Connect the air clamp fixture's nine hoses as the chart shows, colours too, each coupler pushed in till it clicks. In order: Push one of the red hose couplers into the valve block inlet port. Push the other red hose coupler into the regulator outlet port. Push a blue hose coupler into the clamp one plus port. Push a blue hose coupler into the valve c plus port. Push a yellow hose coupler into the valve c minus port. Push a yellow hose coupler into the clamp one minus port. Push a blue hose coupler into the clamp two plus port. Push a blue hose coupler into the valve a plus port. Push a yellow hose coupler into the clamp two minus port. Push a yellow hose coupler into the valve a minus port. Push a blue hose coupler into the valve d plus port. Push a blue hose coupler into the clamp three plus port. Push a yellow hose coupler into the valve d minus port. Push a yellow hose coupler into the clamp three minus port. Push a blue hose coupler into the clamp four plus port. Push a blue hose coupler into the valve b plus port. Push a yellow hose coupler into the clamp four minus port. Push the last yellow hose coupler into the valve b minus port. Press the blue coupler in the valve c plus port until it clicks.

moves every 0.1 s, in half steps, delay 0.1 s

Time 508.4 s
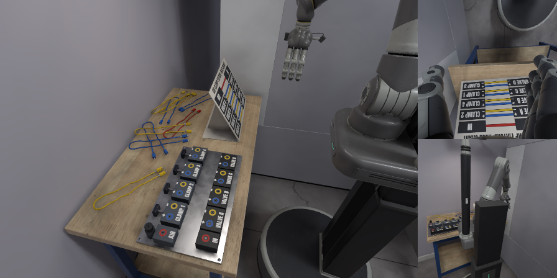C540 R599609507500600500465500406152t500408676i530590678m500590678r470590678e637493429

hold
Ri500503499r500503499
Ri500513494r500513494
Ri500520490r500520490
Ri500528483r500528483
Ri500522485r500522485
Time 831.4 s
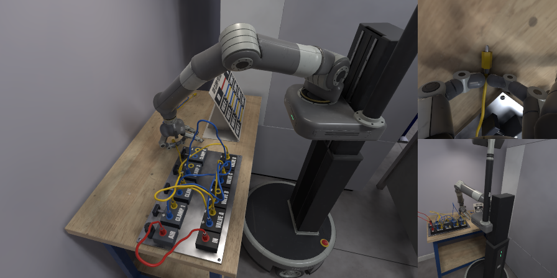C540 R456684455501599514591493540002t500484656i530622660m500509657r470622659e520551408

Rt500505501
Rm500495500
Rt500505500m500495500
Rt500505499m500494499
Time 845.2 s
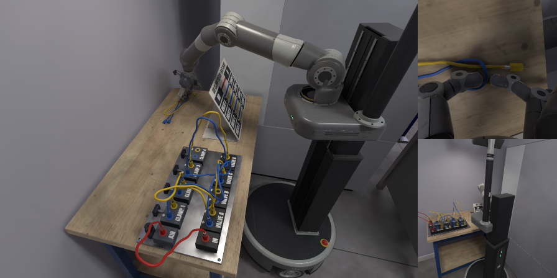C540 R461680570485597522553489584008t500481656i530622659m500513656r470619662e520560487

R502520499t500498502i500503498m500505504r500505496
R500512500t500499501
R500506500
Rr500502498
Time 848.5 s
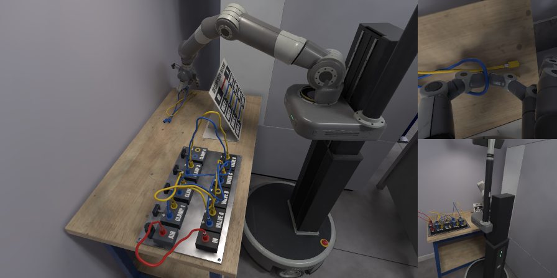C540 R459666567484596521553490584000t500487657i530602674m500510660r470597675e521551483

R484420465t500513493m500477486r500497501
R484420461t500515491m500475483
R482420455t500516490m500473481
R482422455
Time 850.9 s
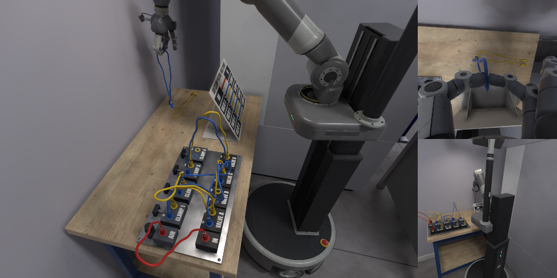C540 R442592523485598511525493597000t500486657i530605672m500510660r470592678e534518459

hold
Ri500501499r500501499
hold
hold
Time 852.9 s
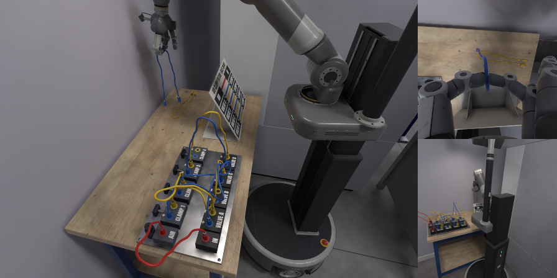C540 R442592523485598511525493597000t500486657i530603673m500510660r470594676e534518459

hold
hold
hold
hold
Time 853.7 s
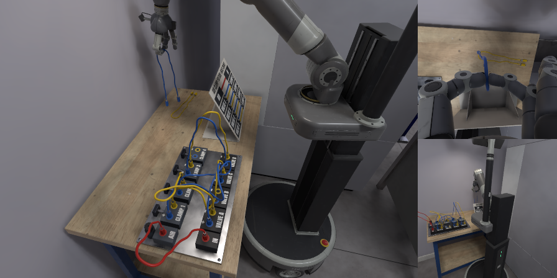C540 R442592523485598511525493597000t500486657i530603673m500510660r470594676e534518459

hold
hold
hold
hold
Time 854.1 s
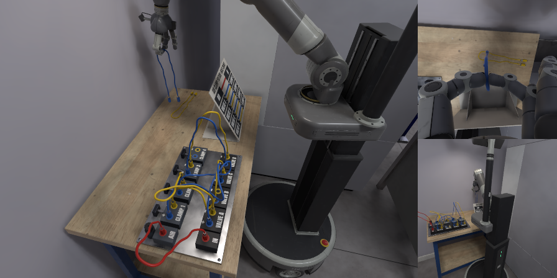C540 R442592523485598511525493597000t500486657i530603673m500510660r470594676e534518459

hold
hold
hold
hold
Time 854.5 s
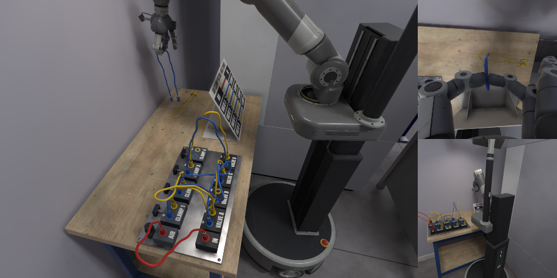C540 R442592523485598511525493597000t500486657i530603673m500510660r470594676e534518459

hold
hold
hold
hold
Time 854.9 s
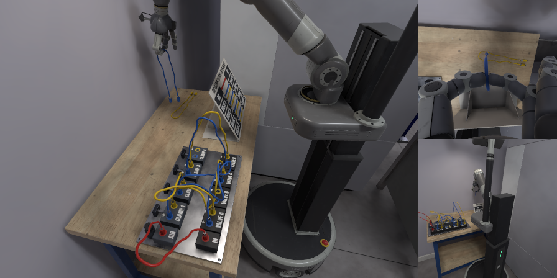C540 R442592523485598511525493597000t500486657i530603673m500510660r470594676e534518459

hold
hold
hold
hold
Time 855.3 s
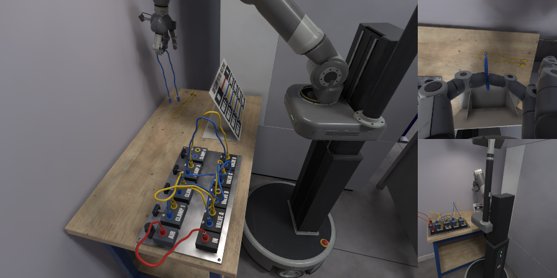C540 R442592523485598511525493597000t500486657i530603673m500510660r470594676e534518459

hold
hold
hold
hold
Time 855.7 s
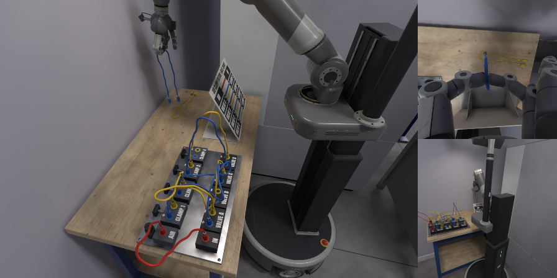C540 R442592523485598511525493597000t500486657i530603673m500510660r470594676e534518459

hold
hold
hold
R499502485
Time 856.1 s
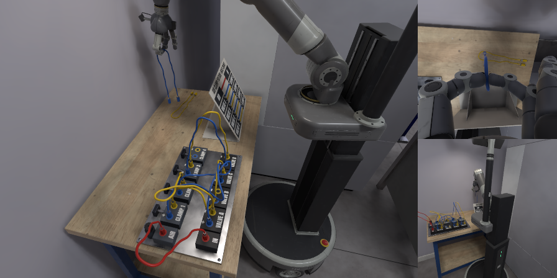C540 R442592523485598511525493597000t500486657i530603673m500510660r470594676e534518459

R499504466
R499506448
R499508435
R498512427e515482465
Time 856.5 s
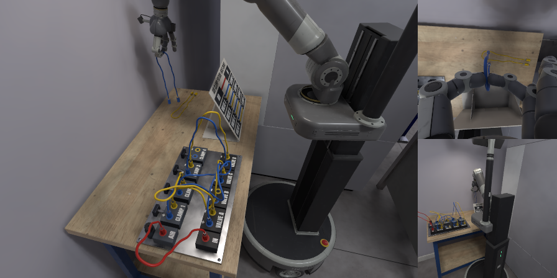C540 R442593516485598511525493597000t500486657i530603673m500510660r470594676e535516455

R496514421
R497516423
R497522431
R498530446
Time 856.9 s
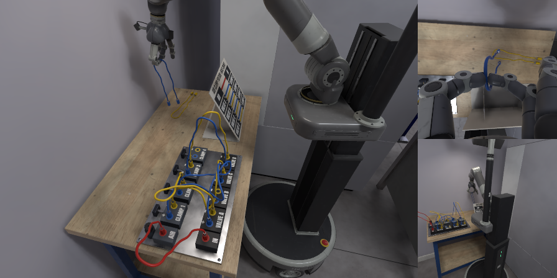C540 R441596500485598511525493597000t500486657i530603674m500510660r470594676e538512447

R499536460
R498542469
R497544472
R495542466
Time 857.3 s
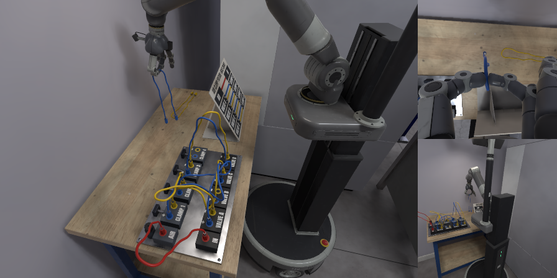C540 R441604490485598511525493597000t500486657i530603674m500510660r470594676e538512441

R491538455
R485536439
R481532426
R478530419
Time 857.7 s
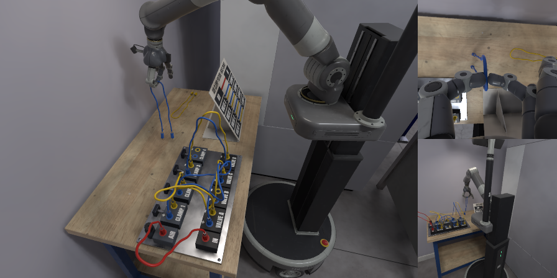C540 R439612482485598511525493597001t500486657i530603674m500510660r470594676e536514437

R476530413
R478534412
R478538412
R480542416
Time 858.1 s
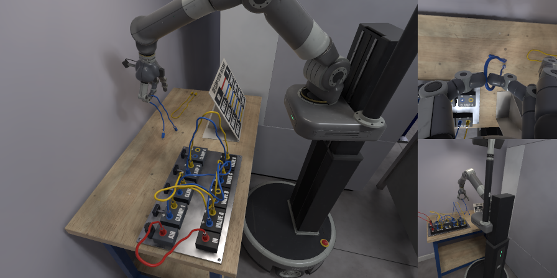C540 R434620461485598511525493597000t500486657i530603674m500510660r470594676e534519428

R478544419
R480552422
R480558424
R482562430
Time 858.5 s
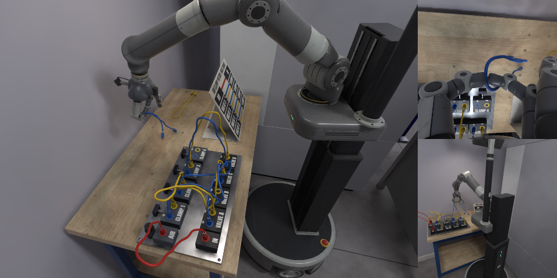C540 R430629445485598511525493597000t500486657i530603674m500510660r470594676e530526419

R482566436
R484572440t500509495m500485491
R486578446500500500500
R487582451499500498500t500510494m500483489r500501500
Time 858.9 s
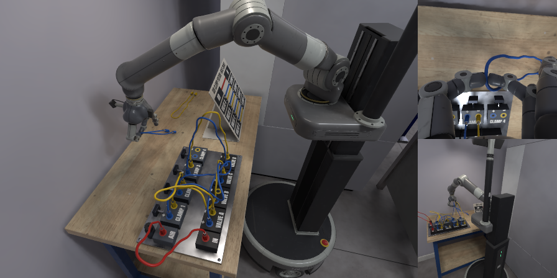C540 R425643429485598511525493596000t500486657i530603674m500510660r470594676e525537412

R488584458500500494500t500512493m500480488
R488582466501500491500t500514492m500478486e466576501
R490578472501502489500t500510495i500504498m500482490r500497501
R492568477499502492500t500508496m500485492
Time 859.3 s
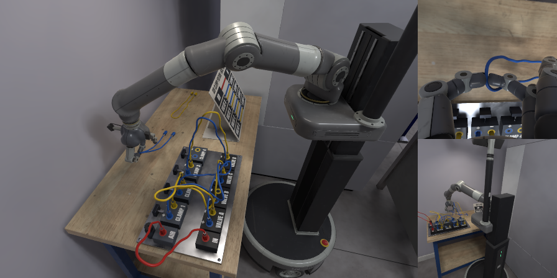C540 R422664418490599512525491596000t500487657i530603674m500510659r470595676e518553409

R495558480500500494500m500487493r500498500
R496542482501500496500i500502498r500501500
R495530487501500496500i500501499
R497518492i500499500
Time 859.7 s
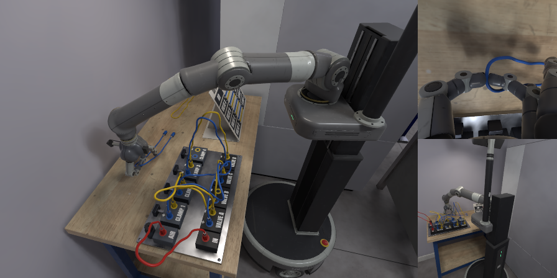C540 R421677413497599513525489596000t500486657i530606671m500510660r470593677e514568411

R499512496i500495502
Ri500495503
Ri500494503
Ri500494503
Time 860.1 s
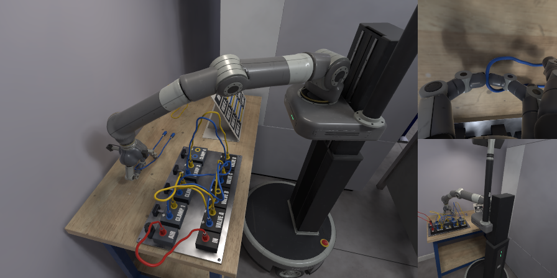C540 R421680412498599513525488596000t500486657i530602673m500510660r470594677e513573411

Ri500497501
Rt500507496i500498501r500501499
R500500500t500504497i500507496m500491495r500509496
Rt500498499i500517490m500500498r500520489
Rt500495500i500520488m500507500r500523486
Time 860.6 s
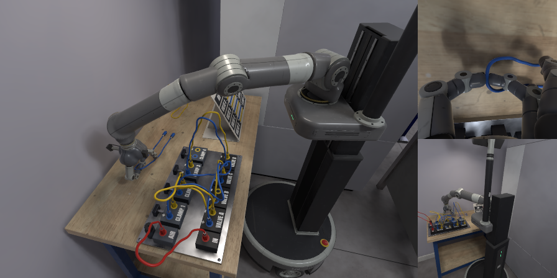C540 R421680412498599513525488596001t500486657i530599675m500510660r470596676e513572411

Rt500494501i500518487m500508501r500520486
Rt500495501i500513490m500508501r500513490
Rt500498501m500503501r500508493
hold
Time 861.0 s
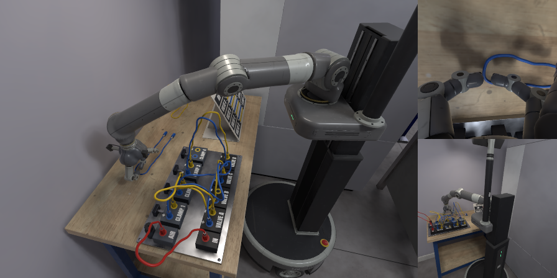C540 R421680412498599513525488596013t500481658i530621660m500517660r470621660e513572411

Rm500499500
hold
Rr500503497
hold
R500496500
R500480500
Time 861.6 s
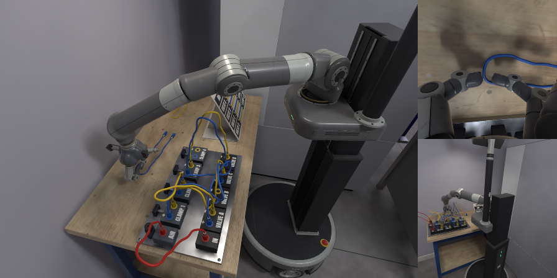C540 R421680412498599513525488596014t500480658i530625657m500518660r470622659e513572411

R500464500
R500452500
R502450499
R500456500
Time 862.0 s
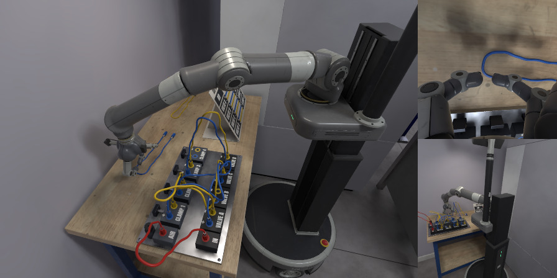C540 R421672412497599513525489596014t500480658i530625657m500518660r470622659e514567411

R502470499
R500486500
R500496500
hold
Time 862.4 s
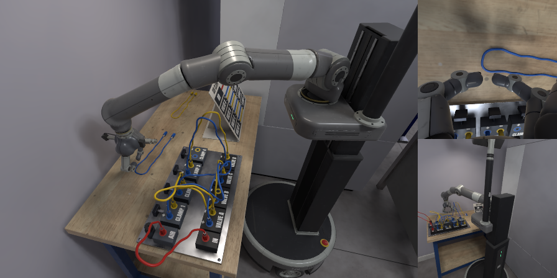C540 R421666412498599513525488596014t500480658i530625657m500518660r470622659e515563410

hold
R505500515500512500500
R509500533499526498500
R513498549497538499500
R515498561497548499500
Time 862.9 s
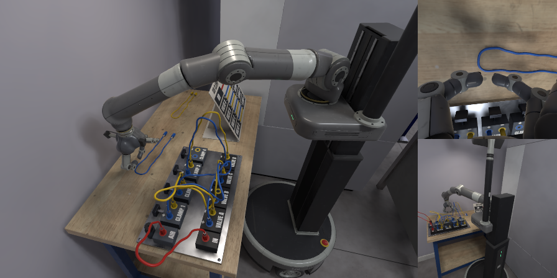C540 R422666415499599513534488593014t500480658i530625657m500518660r470622659e515562411

R516498564497552499500
R518500566497552499500
R516500566498552501500
R516498566500552500500
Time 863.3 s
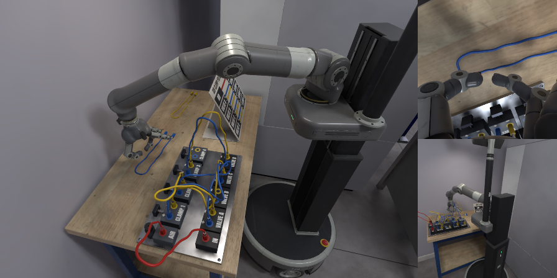C540 R425666429504599510567490573014t500480658i530625657m500518660r470622659e514559416

R518498566499552498500
R519500567497552499500e495488535
R517500568498552501500e496486537
R517500568498552501500
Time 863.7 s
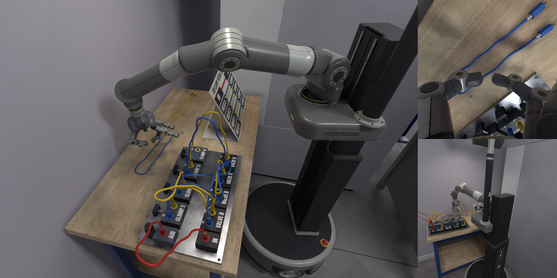C540 R429666444507600506591491541014t500480658i530625657m500518660r470622659e513556422

R518500564498552501500
R518502566498552501500
R518502566498552501500
R516506560498548501500
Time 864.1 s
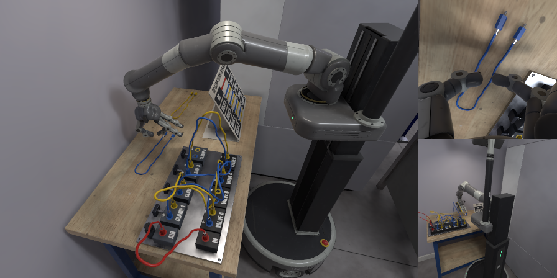C540 R433666458508600502600492501014t500480658i530625657m500518660r470622659e512554429

R514516548498536501500
R509524533501524502500
R504524518501514502500
R502518506
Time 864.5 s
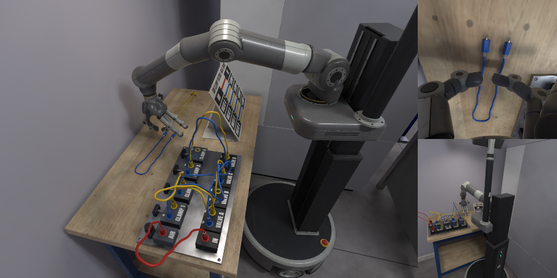C540 R436669469507600498596493472014t500480658i530625657m500518660r470622659e512555434

R501510502
hold
hold
hold
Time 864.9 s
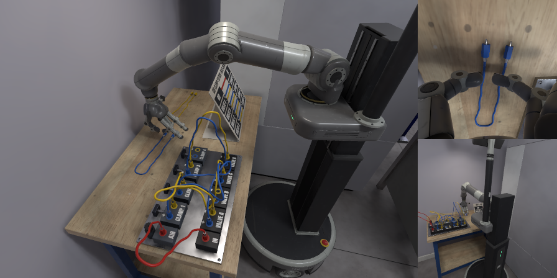C540 R437672470506600498595493470014t500480658i530625657m500518660r470622659e511556435

R501516502500504500500t500501499m500498499r500502498
R499532504499506498500t500504498i500497502m500493497r500500499
R499538504499506498500t500502499i500499500m500497499r500502498
R499534503t500504498i500496503m500494497r500501499
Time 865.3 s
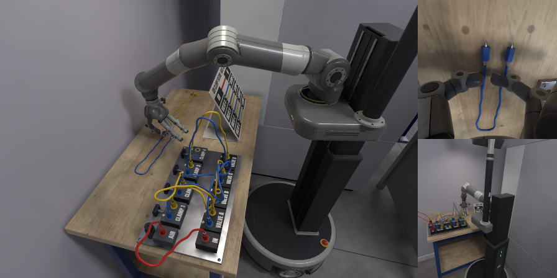C540 R437677470507600498594492467009t500482657i530623658m500514659r470620661e510559435

R503528501t500500501i500502498m500502502r500503497
R500520500r500505496
R500514500i500503498
R500510500r500504497
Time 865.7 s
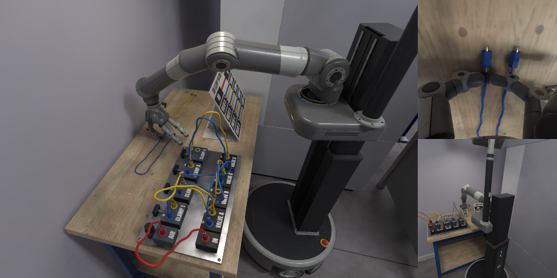C540 R436682471507600497594492466008t500483658i530623657m500514660r470620662e509563436

Rm500501500r500505496
Rr500503497
hold
Rr500502498
Rt500504500m500495500r500502498
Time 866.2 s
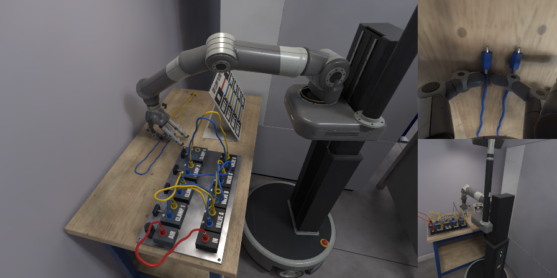C540 R437683471507600497594492466009t500483658i530625657m500515660r470622659e509564436

Rt500505500
Rt500505500m500495500
Rt500504500m500495500
Rt500504500m500495500
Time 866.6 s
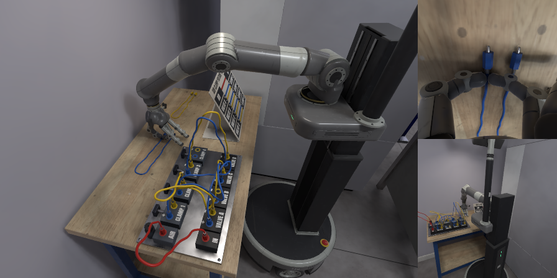C540 R437683471507600497594492466001t500487658i530625657m500511661r470621660e509564436

Rm500494499
Rt500500499m500498498
Rt500507495i500498502m500487492r500501499
Rt500514491i500495505m500478485r500498502
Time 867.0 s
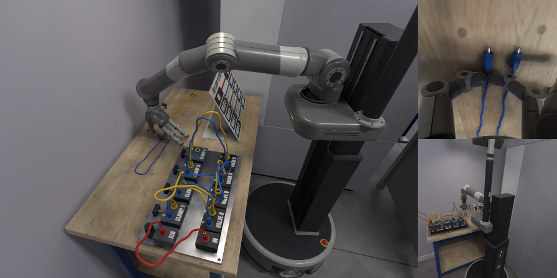C540 R437683470507600497594492466000t500487659i530625657m500510661r470621660e509564436

R500494500t500518488i500492507m500471479r500494505
R500488500i500492507r500492506
R500480500i500492506r500492506
R501474502t500518487i500492506r500493505
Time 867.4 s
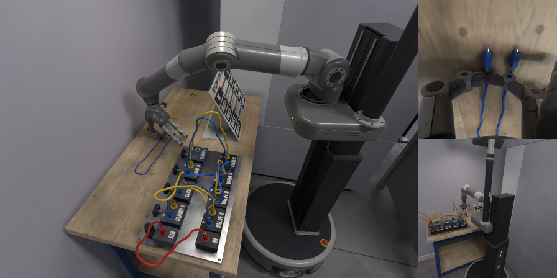C540 R436681470507600497594492466000t500488659i530617664m500509661r470614666e509563436

R501466502i500493505r500493504
R500462500i500493505r500494504
R500468500i500496503r500495503
R500478500i500498501r500494503
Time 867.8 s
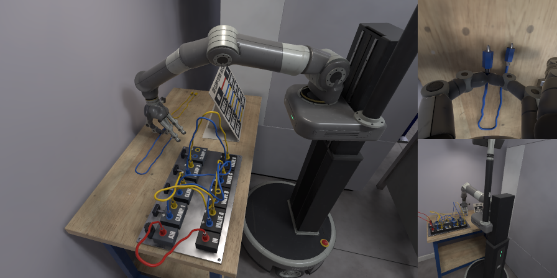C540 R437674471507600497594493466000t500488659i530608670m500509661r470607671e510559435

R500490500r500497502
Ri500501499r500497502
Rr500497501
Rr500499500
R503498497r500499500
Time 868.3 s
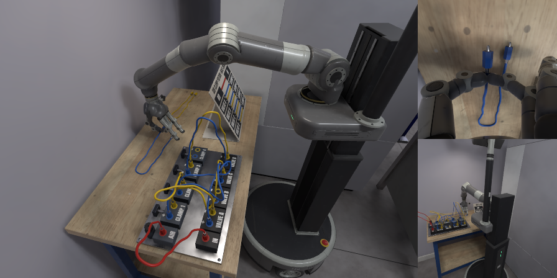C540 R436672471507600498594493466000t500488659i530603674m500509661r470601674e511557435

R512490492490500495500r500497501
R524482483477498489500
R535474479468494486500r500496502
R543470470458492483500r500497501
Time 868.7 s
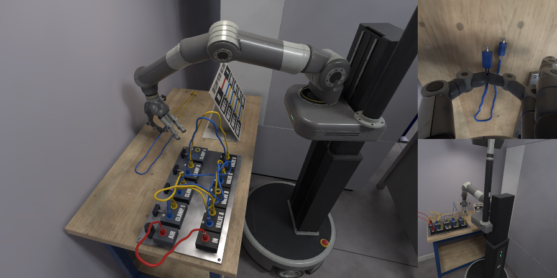C540 R439670468511599490594486468000t500488659i530603674m500509661r470598675e511556439

R550466466452492485500
R550466468449490488500
R550466468448488490500
R552468467447488493500
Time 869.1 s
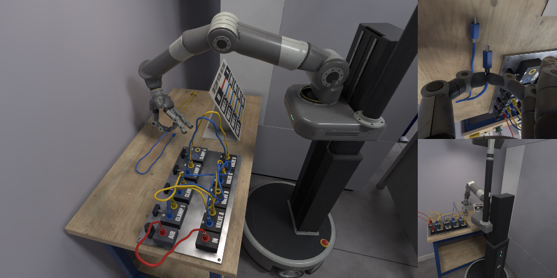C540 R450663461523589460593468482000t500488659i530603674m500509661r470595676e512553452

R552468465446488497500
R552468467448488501500
R552468467449488505500
R550468466448490509500
